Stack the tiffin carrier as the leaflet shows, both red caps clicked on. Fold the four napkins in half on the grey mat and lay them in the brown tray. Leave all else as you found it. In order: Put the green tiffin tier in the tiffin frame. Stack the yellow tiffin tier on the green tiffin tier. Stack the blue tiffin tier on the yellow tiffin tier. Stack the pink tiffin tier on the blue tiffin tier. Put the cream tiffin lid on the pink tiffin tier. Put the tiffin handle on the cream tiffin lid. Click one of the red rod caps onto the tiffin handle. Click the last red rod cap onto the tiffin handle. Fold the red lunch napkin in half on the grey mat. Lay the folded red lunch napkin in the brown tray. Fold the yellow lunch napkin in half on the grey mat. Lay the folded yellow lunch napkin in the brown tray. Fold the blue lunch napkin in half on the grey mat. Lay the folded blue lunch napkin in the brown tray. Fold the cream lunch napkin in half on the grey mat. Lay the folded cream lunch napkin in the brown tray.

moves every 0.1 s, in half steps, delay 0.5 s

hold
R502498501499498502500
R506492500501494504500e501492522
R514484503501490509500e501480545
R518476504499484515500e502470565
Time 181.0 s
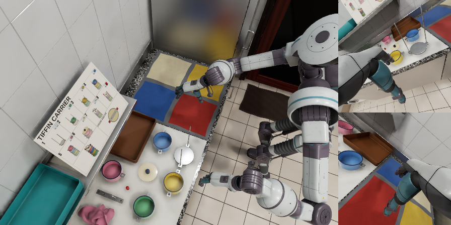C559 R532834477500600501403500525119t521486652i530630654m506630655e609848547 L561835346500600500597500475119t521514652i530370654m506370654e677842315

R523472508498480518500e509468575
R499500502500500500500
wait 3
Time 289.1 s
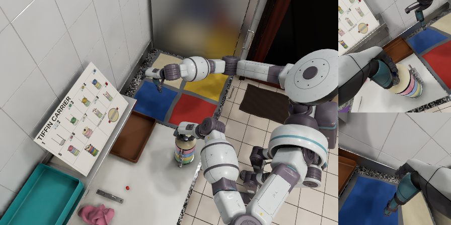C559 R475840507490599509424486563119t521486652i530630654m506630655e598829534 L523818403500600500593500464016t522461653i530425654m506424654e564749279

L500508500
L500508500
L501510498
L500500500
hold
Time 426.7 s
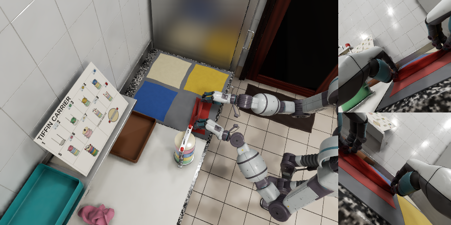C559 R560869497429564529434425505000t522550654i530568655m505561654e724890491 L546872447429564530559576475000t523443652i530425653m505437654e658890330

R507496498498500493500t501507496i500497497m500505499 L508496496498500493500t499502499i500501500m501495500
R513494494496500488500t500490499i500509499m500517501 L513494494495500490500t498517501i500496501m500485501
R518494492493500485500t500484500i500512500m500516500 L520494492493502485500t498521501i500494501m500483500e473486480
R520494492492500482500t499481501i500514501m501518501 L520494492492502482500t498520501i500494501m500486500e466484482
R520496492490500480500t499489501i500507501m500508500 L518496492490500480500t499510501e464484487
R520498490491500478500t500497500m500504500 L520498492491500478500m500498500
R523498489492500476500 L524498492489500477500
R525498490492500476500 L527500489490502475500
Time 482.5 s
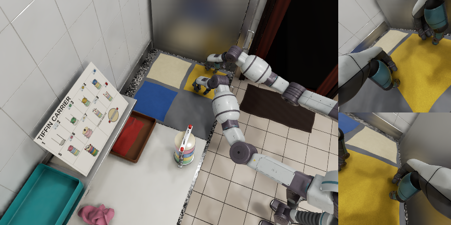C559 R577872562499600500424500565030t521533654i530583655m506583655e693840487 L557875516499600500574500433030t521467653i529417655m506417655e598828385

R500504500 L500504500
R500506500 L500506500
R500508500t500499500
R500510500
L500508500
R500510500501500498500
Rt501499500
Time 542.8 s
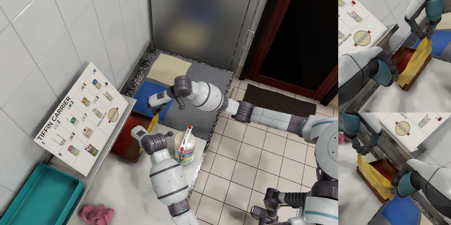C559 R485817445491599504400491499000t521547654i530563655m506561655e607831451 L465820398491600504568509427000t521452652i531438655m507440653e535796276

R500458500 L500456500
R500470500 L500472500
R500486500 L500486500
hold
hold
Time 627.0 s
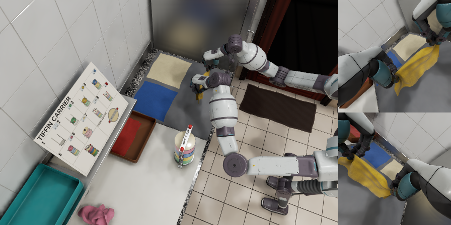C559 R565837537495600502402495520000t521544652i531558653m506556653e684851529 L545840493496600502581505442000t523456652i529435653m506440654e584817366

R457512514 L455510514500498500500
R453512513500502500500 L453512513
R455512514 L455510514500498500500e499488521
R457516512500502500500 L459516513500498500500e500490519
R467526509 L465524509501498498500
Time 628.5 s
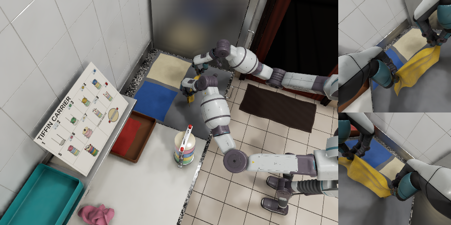C559 R552851540497600501402497521000t521544652i531558653m506556653e677850525 L533854496498600501582502443000t523456652i529435653m506440654e585820372

R535530485 L535530485
R537532486499500497500 L536532483
R537530486 L537530486
R536526483 L536528483
R533526484 L533526484
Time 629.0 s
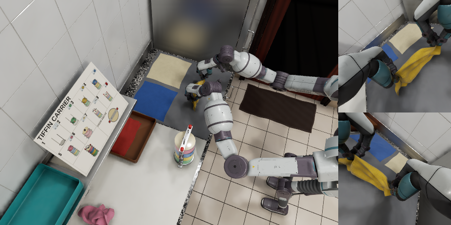C559 R559860536499600500402499521000t521544652i531558653m506556653e685857524 L540863493499600500582501443000t523456652i529435653m506440654e587826366

R530522487 L528522487
R522518491 L522518491
R515514493 L515510495e501502492
R508506496 L508508496
hold
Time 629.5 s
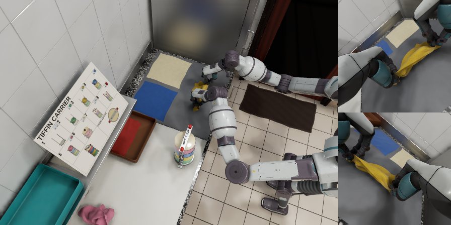C559 R568868532500600499402500521000t521544652i531558653m506556653e695863523 L549870489500600500583500443000t523456652i529435653m506440654e589832361

hold
L500500500
hold
hold
hold
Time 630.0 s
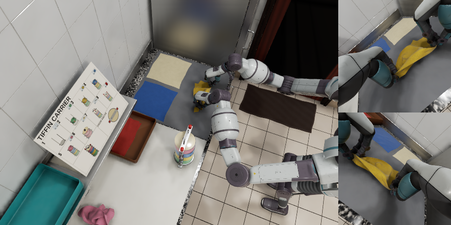C559 R573871531500600499402500521000t521544652i531558653m506556653e701867522 L554873487500600500582500443000t523456652i529435653m506440654e590834358

Rt502516495i498491496m500500499 Lt500484495i500509496m501504497
Rt501504498i499506500m500512501 Lt499497499i501496500m500491500
Rt500490501i499523502m500526503 Lt498511501i501482501m500478502
Rt501484502i500527501m500528502 Lt498517502i500479501m500473502
Rt501482502i500524500m500520501 Lt499518502i500480501m500480500
Rt500491501i500512500 Lt500510501i500491501m500490499
Ri500504500
hold
Ri500499500
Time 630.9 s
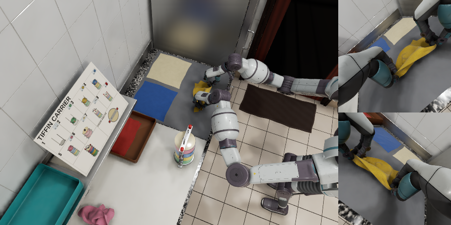C559 R573871531500600499402500521001t520545651i530565654m506567654e700867522 L554874487500600500582500443004t523455651i530430653m506432654e590834358

hold
hold
hold
hold
hold
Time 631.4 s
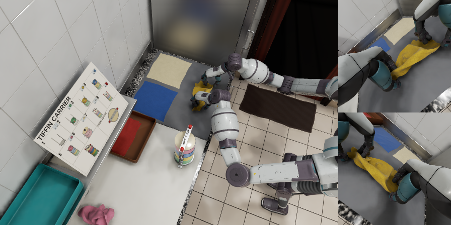C559 R573871531500600499402500521038t521528653i530587655m506587655e700867522 L554874487500600500582500443041t522473653i530412655m506412654e590834358

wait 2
R500498500 L500498500
R500492500 L500494500
R502484501 L501486498
R504478501502500501500 L503478497
R499474504 L501472496501500503500
R491474507501500503500 L494470498
R481476512502500505500 L487470500501498504500
R476480515502500505500 L482470502502500505500
R474484514502500505500 L483474505502500507500
R476484513502500505500 L484478503502500505500
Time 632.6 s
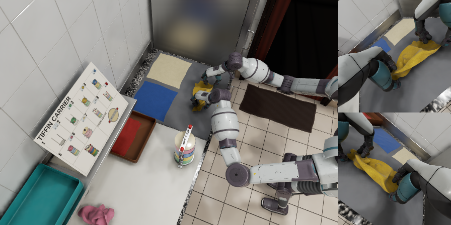C559 R573868531500600500402500521038t521528653i530587655m506587655e700866523 L554871486500600500582500443041t522473653i530412655m506412654e590834358

R481488510502500505500 L489482502502500505500
R487492508502500505500 L489486500e493488495
R492496504 L493490502501500503500
hold
R499498502
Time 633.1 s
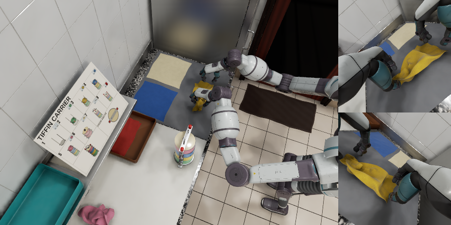C559 R569863534497600501402496521038t521528653i530587655m506587655e696863524 L551864487496600501583504444041t522473653i530412655m506412654e589831358

hold
hold
hold
R494500500 L499504497t500495500i500504500m500503500
R487502500501502503500 L497506497t500495499i500503499m500501499
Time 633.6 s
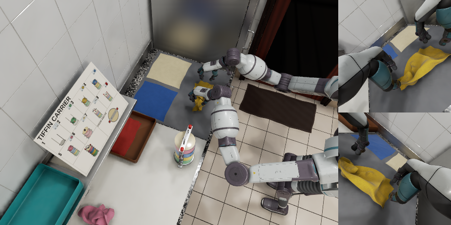C559 R565861535493600503402493521038t521528653i530587655m506587655e694862524 L549860487493600503582507444041t522473653i530412655m506412654e587829358

R477502498502504505500 L493508495499500497500t500488498i500508498m500503499
R472504496504504508500 L491510495498502495500t500499500i500501500m500502500
R463504495503504510500 L489512494498502495500t500496499i500503499m500501500
R459506496505504510500 L490516492498502495500t501490498i500507499m500504500
R457504495504504512500 L490516492498502493500t500502500i500499500m500499500
R459506496504504512500 L489516494498502493500m500500501
R463514495503504510500 L491518495m500499501
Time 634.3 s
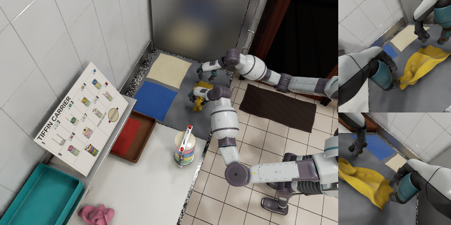C559 R563861535492600504403491522038t521528653i530587655m506587655e693862523 L548861487494600502583506444032t522467653i530416654m506413654e588829357

R472524496504502508500 L497518497t500504501
R482532498 L497518497t500502501
R490534499 L498516499
R494526500501500503500 L498512499
R496518499 L500510500
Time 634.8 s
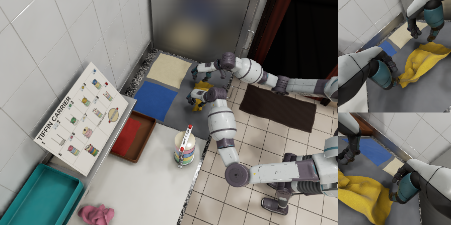C559 R553862534483598507405482525038t521528653i530587655m506587655e689863519 L546865485500600500582501442027t522464652i530418654m506415654e588829357

R498510499
hold
hold
hold
hold
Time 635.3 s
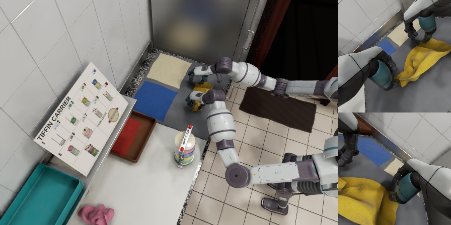C559 R548869534480598509406478526038t521528653i530587655m506587655e688866516 L545869484500600500582500442032t521468653i530416654m506415655e589831356

R500502500
R500504500
R500504500
R500504500
R498504499
R498506499
hold
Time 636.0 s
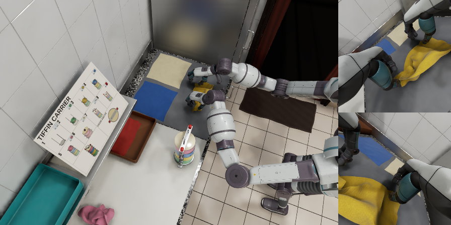C559 R547870534479597509406478526038t521528653i530587655m506587655e689866516 L545870484500600500582500442032t521468653i530416654m506415655e589832356

R502504501
R507504498
R512506496
R515506495
R513506494
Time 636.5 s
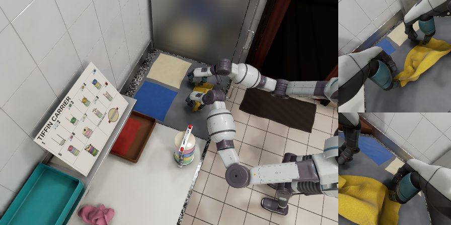C559 R547871534479597509406478526038t521528653i530587655m506587655e689866515 L545870484500600500582500442032t521468653i530416654m506415655e589832356

R513506494
R513508494t500496501
R513508492
R513508492t501494501
R513508492t501493501
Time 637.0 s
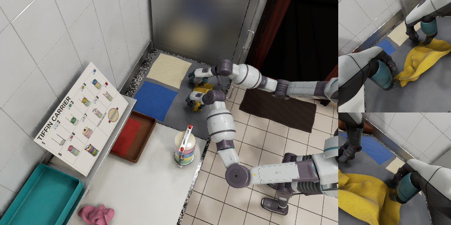C559 R549872533479597509406478526036t521531653i530587655m506587655e691868515 L545870484500600500582500442032t521468653i530416654m506415655e589832356

R513508494t501491501
R513508494t501490501
R513510492t501490501
R515510493t501490501
R513510494
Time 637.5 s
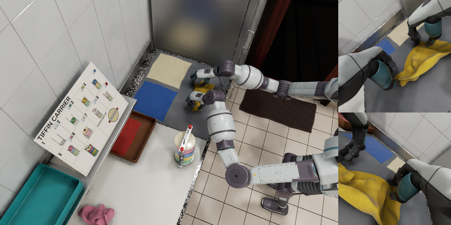C559 R552872532479597509406478526033t521533653i530587655m506587655e693869515 L545870484500600500582500442032t521468653i530416654m506415655e589832356

Rt501489502
hold
Rt500488502
hold
hold
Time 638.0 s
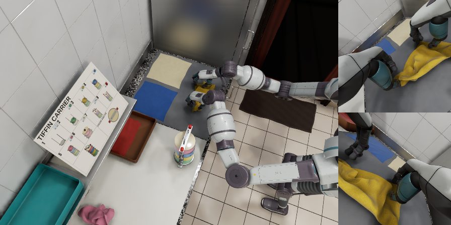C559 R555872530479597509406478526035t521532652i530587655m506587655e696870515 L545870484500600500582500442032t521468653i530416654m506415655e589832356

Rt501488502 L498498499499498502500
L494498498502498505500
Rt501487502 L492496497504496508500
Rt500487501 L491496495505494510500
L489492496505492515500
L486496497507492517500
L484500503508492518500e503508491
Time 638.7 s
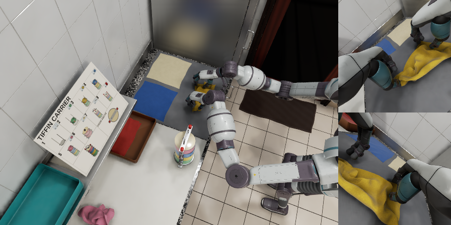C559 R556872530479597509406478526036t521530653i530587655m506587655e697871515 L545870484499600500582501443032t521468653i530416654m506415655e589832356

Rt500488501 L484508509509492516500
L485514514508494513500
L487518512506496513500
L494520506505498510500
L499518502
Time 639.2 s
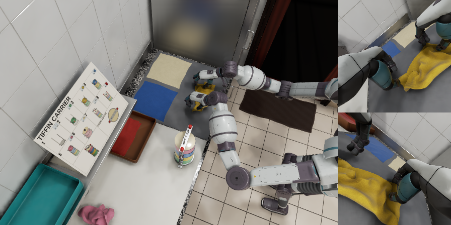C559 R556872530479597509406478526038t521529653i530587655m506587655e697871515 L542868483489599504584512447032t521468653i530416654m506415655e590833354

L500512500
hold
hold
hold
L499502502
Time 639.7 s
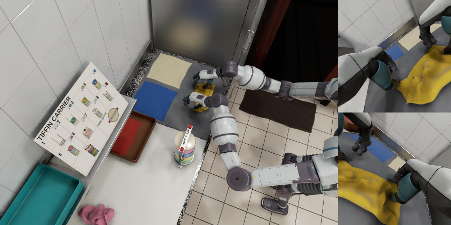C559 R556872530480597509406478526038t522528653i530587655m506587655e697871515 L538871485477597510584525452032t521468653i530416654m506415655e591837353

L499504502
Rt500489501 L499506502
L497506501
L497506501
hold
L497504501
L497504501
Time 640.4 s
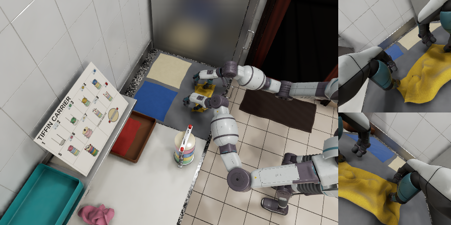C559 R556872530479597509406478526039t521528653i530587655m506587655e697871515 L539873485476597510584525452032t521468653i530416654m506415655e592838353

Rt500490502 L495506502
L489508502
Rt500490501 L482506502500498500500
L480506501
L482504504t499498500
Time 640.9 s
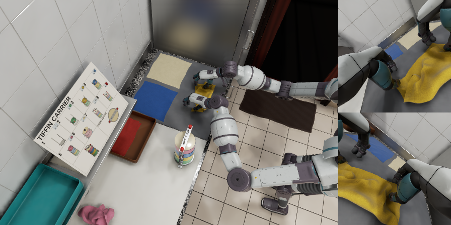C559 R556872530480597509406478526039t521528653i530587655m506587655e697871515 L538874485476597510584525452032t521468653i530416654m506415655e592838353

L482504504
L480502503
L482502502502498501500t499498499
L482502502
Rt500491501 L482502502
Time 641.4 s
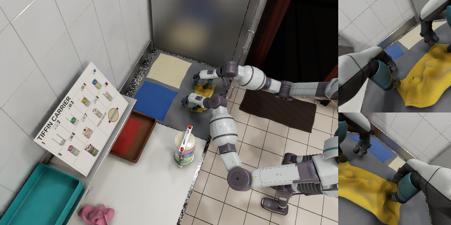C559 R556872530479597509406478526038t521528654i530587655m506587655e697871515 L536874486477597510585525453033t522470654i530416654m506415655e592838354

L482502504t500501500
L482502504
L482504504500498500500
L480504503
Rt500492501 L482504504
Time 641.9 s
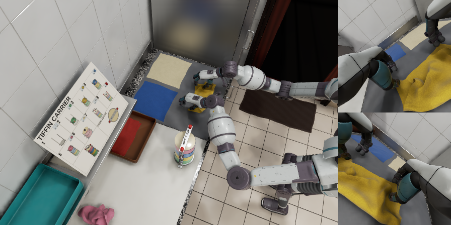C559 R556872530480597509406478526039t521528653i530587655m506587655e697871515 L532874486477597510585525454031t521468653i530416654m506415655e592838355

L482504502
L482504502
L482502502501498503500
L484502503t500499501
hold
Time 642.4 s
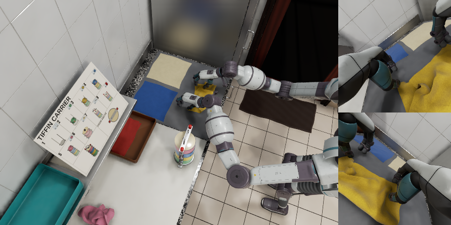C559 R556872530480597509406478526039t521528653i530587655m506587655e697871515 L527874487477597510585525455033t521469653i530416654m506415655e591837357

L497504501500500500500
Rt500492501 L499504502t500498500
hold
R500512500t500493501 Lt500498499
R503512497
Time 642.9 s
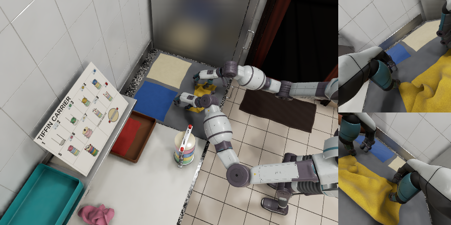C559 R556872530480597509406478526039t521528653i530587655m506587655e697871515 L524874487476597510586526455033t522469653i530416654m506415655e591836359

R508510494
R512510491
R512510490 Lt499500500
R510510489
R510510491
R510510491 Lt500501500
R512510490
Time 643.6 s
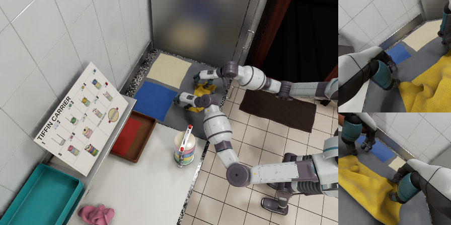C559 R557872529480597509406478526037t521530653i530587655m506587655e697871515 L523874487476597510586526456031t522467653i530416654m506415655e591836359

R512510490t502491501
R510510491 Lt500501500
R506510494
Rt503491501 Lt500502500
hold
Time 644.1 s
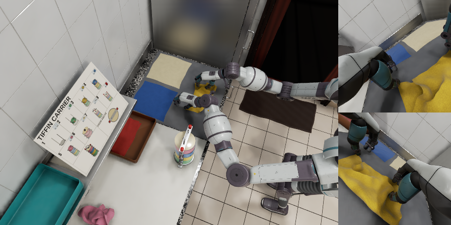C559 R559872527479597509406478525037t520529653i530587655m506587655e699872515 L523874487476597510586526456031t521467653i530416654m506415655e591836359

hold
R501504498t501501501i500497500m500496500 L503498499499500497500
R500498500t501504499i500496499m500498499 L504492499
R499488502t502513498i500491498m500495499 L507484498497502497500
R497476503498500499500t502522494i500486496m500493497 L511480498496504494500t500500501
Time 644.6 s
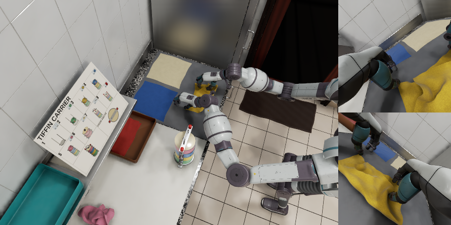C559 R561872526479597509406478525038t520529653i530587655m506587655e701873514 L523874487476597510586526456031t521468653i530416654m506415655e591836359

R494470504497500497500t502518495m500494498 L518482496495504490500
R493474508496500492500t499492502i500506502m500502501 L523490495495502490500t500499500
R488486510497500490500 L526496492493502489500
R484496515496498488500 L530500494494502487500e495490496
R482504515494498487500 L532500492494502487500
R482504515494498487500 L532500492494502487500
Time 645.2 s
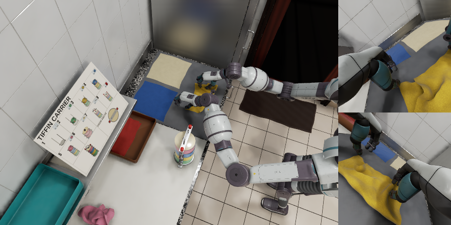C559 R561870526480598509406478526019t522540651i530578653m506582653e700872515 L525872487479597509586523454033t521469653i530416654m506415655e590835359

R485504512494498487500 L531500492494504487500
R487504512494500487500 L526502492494504487500
R488512510496500488500 L521508495495502490500
R488520509496500492500 L516514497496500492500
R492520506498500495500 L511516500498500493500
